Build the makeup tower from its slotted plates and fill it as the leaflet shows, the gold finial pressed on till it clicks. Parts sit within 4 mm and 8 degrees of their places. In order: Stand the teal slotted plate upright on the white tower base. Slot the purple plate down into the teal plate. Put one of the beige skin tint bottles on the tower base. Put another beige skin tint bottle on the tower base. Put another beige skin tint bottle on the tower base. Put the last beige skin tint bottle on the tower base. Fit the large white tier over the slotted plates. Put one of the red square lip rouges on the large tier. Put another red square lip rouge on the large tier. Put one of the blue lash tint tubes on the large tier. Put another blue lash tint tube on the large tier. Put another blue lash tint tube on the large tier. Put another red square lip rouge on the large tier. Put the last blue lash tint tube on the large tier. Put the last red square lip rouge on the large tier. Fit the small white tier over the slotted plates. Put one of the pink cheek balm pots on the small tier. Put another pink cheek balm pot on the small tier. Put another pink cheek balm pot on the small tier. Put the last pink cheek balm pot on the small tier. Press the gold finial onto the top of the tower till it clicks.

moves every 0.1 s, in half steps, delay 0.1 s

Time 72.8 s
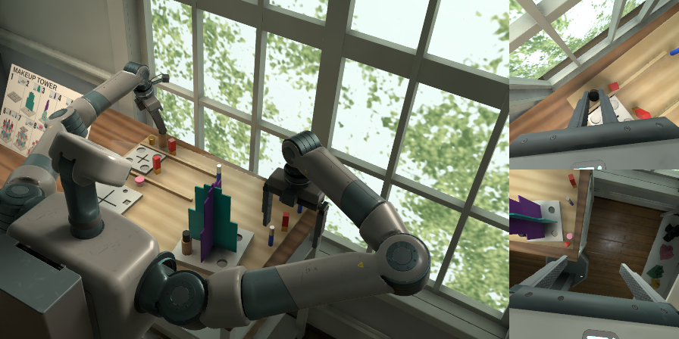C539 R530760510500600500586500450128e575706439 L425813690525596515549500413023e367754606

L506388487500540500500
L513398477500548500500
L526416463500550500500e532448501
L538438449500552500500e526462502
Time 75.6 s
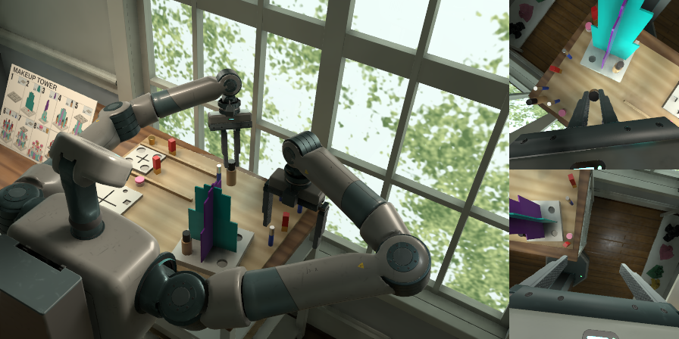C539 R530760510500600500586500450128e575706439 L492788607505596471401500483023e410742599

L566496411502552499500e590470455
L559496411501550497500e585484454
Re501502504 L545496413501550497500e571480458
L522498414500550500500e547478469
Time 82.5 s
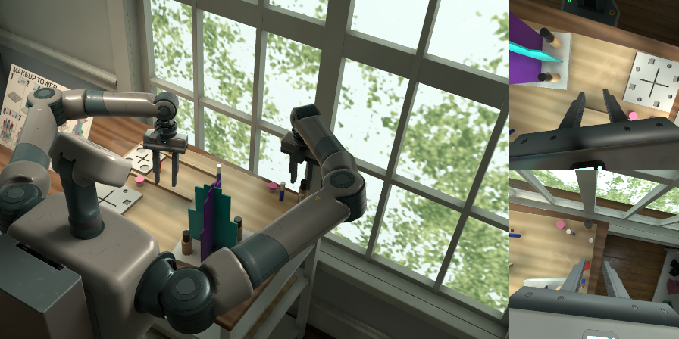C539 R546793598507599511586500450043e557721504 L436804603497599484401499511044e356738606

R523554622 L360498502504466499500e356496461
R520560602507500496500 L360500502504466499500e361498453
R516560571 L367502502506468501500
R511554543 L377504502506470501500
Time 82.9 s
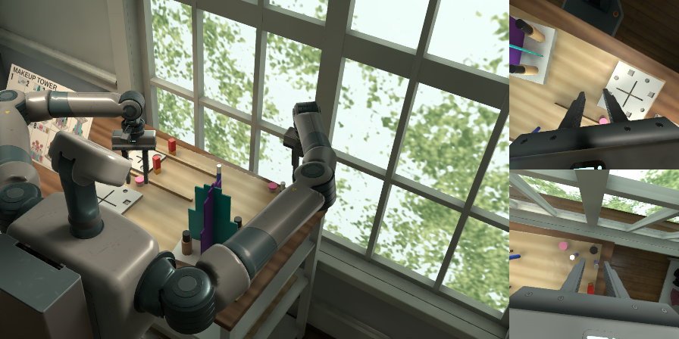C539 R549802617507599514587500450043e542729521 L414804604501599487400500492044e332737600

R509538521 L399510500506474501500
L424516497504476502500
L453516498503484501500
hold
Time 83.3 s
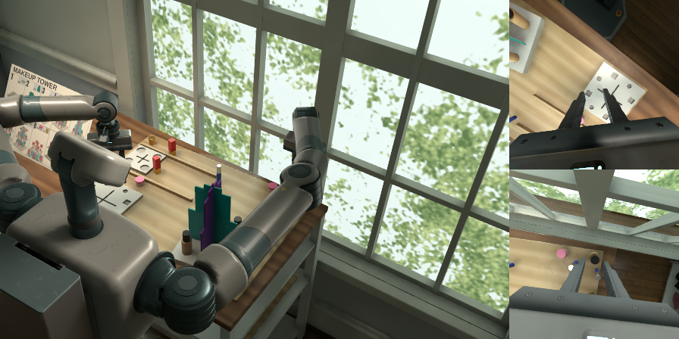C539 R550808621509599515587500450043e535735526 L398806604503599490403500477044e314738592

R501500497
hold
hold
hold
hold
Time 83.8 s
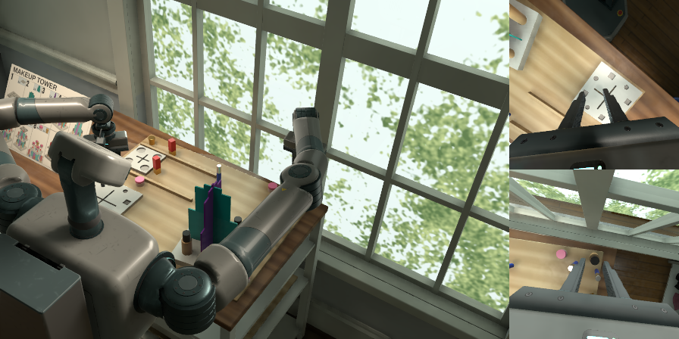C539 R550809622509598515587500450043e535735526 L396807604503599490403500475044e311738590

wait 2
R500496493 L503496498
hold
L504498495
L502498496
R499496496
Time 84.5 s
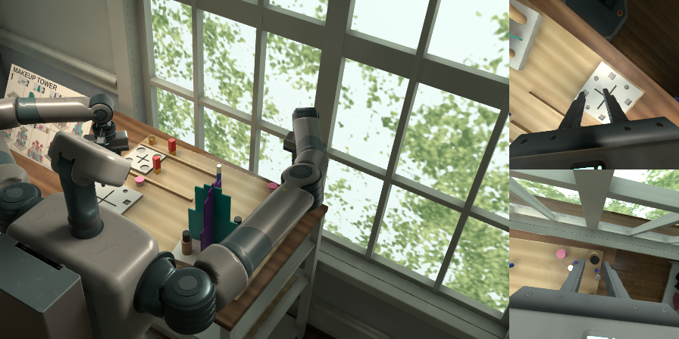C539 R550809621509598515587500450043e536735526 L396807604503599490403500475044e312738590

hold
hold
R504516499
R507536503
R508550504
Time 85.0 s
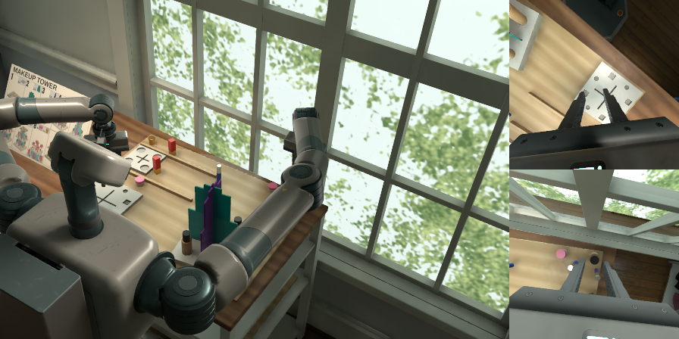C539 R551809621509598515587500450043e536735526 L396807604503599490403500475044e312738590

R506552506
R504534502
R502518499
R502504496502498499500
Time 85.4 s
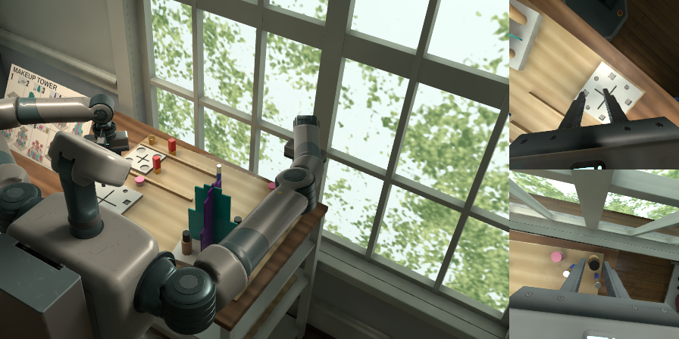C539 R552817623509599515587500450043e532741528 L396807604503599490403500475044e312738590

hold
hold
R499498496
R499498496500500500472
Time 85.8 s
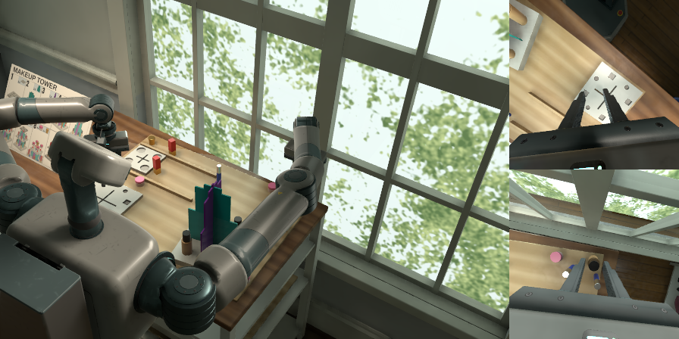C539 R552818623509598515587500451043e533741528 L396807604503599490403500475044e312738590

hold
hold
hold
R499486496
R499464496500500500504
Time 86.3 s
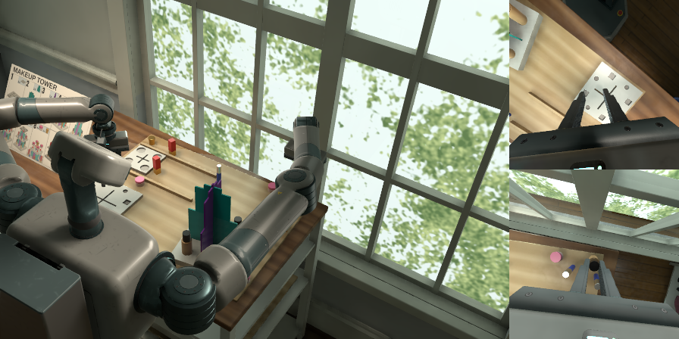C539 R552818623509598515587500451022e533741528 L396807604503599490403500475044e312738590

R499432496500498500500
R499404496500492500500
R495386489501484502500
R487374477501476502500
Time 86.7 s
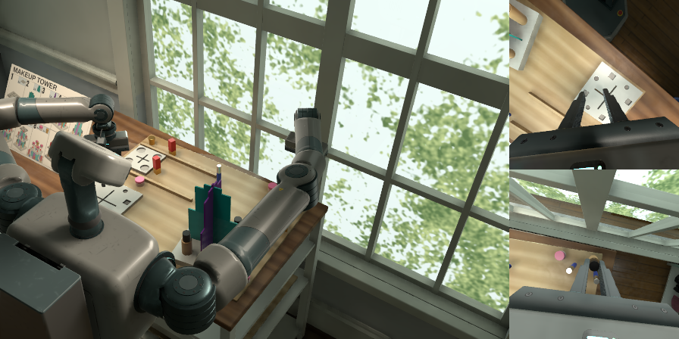C539 R552808623509598515588500452022e533737528 L396807604503599490403500475044e312738590

R477386455500472500500
R465412432500470500500
R455442410498470501500
R444466391499470503500
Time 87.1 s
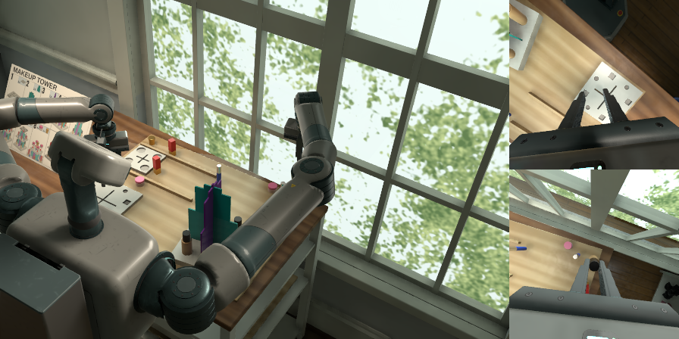C539 R548791616507598517594499466022e541726521 L396807604503599490403500475044e312738590

R438482378499470503500e585472403
R433492369499470503500
R431498366498470501500
R430500362497470502500
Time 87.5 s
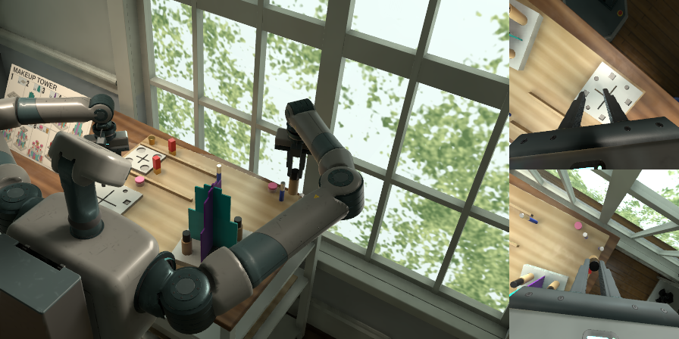C539 R539788598504598518598499482022e556720505 L396807604503599490403500475044e312738590

R431502363497470502500
R431500363497470502500e545494420
R431500363498470501500e540494423
R430500364498470501500e535494426
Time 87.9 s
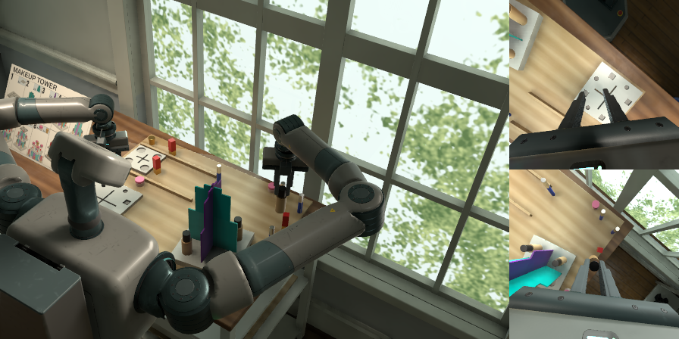C539 R528788577501598518600499498022e565718491 L396807604503599490403500475044e312739590

R431500366498470501500e531496431
R427500368498470501500e525498440
R421500373497468502500e520498451
R406500387498466501500e510494475
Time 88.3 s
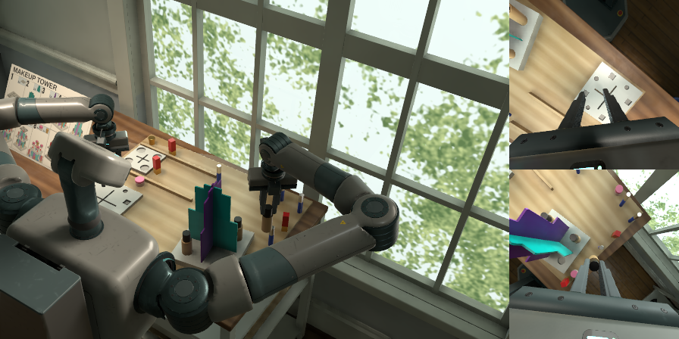C539 R517788557498598518599499514022e570717479 L396807604503599490403500475044e312739590

R389500408498466501500
R372504448498466501500
R367512484498466501500
R385542507497466502500e458520600
